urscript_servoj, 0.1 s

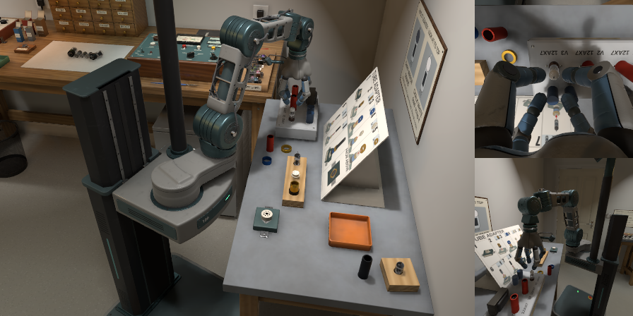R joints -74 -7 16 92 0 72 14, 163 546 150, 0 0 -100, 38 93 0, 40, tips 0 -29 157, 29 0 157, 0 29 157, -29 0 158. Torso joints 575. Base. Camera 738 -708 942, -43 66 -61, 84 54 -1
servoj([-1.2941, -0.1266, 0.2860, 1.6085, -0.0030, 1.2500, 0.2390])
rq_move(192)
set_thumb([0.000, -0.029, 0.157])
set_index([0.029, 0.000, 0.157])
set_middle([0.000, 0.029, 0.157])
set_ring([-0.029, 0.000, 0.158])
set_torso([0.575])
set_base([0.000, 0.000, 0.0000])

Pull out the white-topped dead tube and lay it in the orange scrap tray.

servoj([-1.2933, -0.1280, 0.2882, 1.6186, -0.0027, 1.2361, 0.2394])
set_index([0.029, 0.000, 0.158])
set_ring([-0.029, 0.000, 0.157])
